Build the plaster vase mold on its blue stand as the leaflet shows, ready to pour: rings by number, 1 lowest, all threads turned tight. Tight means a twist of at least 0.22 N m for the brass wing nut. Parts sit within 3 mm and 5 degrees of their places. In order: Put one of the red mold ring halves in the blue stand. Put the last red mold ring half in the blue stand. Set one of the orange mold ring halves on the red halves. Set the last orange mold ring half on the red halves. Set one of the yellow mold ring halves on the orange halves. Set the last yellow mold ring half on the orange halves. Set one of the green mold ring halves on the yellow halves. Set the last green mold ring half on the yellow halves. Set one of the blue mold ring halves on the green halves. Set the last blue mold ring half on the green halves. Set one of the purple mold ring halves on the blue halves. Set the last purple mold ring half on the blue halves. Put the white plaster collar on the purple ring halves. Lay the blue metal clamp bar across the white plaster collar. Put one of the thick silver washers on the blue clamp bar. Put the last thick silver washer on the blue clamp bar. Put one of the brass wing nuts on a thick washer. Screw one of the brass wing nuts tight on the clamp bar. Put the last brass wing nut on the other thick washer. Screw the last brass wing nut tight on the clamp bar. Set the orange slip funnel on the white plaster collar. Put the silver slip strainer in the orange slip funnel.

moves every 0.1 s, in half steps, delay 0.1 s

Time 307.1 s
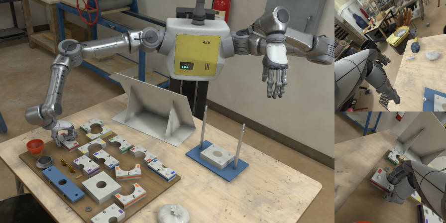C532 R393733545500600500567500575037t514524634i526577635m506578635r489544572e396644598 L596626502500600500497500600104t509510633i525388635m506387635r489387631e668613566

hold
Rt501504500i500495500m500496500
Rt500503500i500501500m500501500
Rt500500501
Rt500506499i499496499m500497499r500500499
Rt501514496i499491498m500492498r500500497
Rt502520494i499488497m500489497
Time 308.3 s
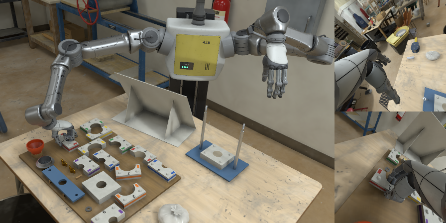C532 R393733545500600500567500575026t515530634i525571635m507573635r489544566e396644598 L596626502500600500497500600104t509510633i525388635m506387635r489387631e667613566

R509464500500500500500t501520494r500501497
R522434500t501519494m499490496r500501497
R562432496t501519494r500501497
R604448492t501519494
R627466489t501519494r500501499e503484488
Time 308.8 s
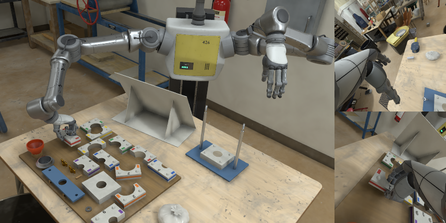C532 R402723545500600500567500575025t515531634i525571635m508573635r489545561e394637601 L596626502500600500497500600104t509510633i525388635m506387635r489387631e668613566

R631476489t501519494r500501499
R634480488t501519494
R634482488t501519494
R636482489t501519494
R636482489t501519494e523522451
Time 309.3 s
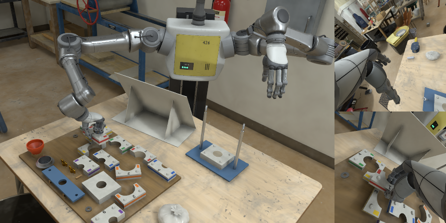C532 R436717541499600500566500575025t515531634i525571635m508573635r489546560e397638595 L596626502500600500497500600104t509510633i525388635m506387635r489387631e667613566

R636482489t501519494m499489496e525520448
R634482488499502497500t501518495e533524440
R634484488t501518495e540532435
R635480487t501519495e546530431
R635484491t501519495e551530429
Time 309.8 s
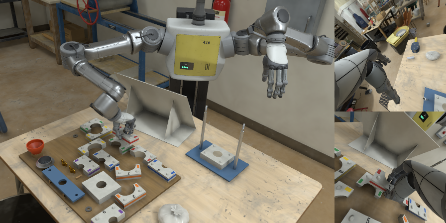C532 R470713538499600500567500574025t515531634i525571635m508573635r489546560e405644580 L596626502500600500497500600104t509510633i525388635m506387635r489387631e667613566

R636484489t501519494
R636486489t501519494
R636490489t502519494i499491498
R634492488t501519494e584526427
R634496488t501519495e592524428
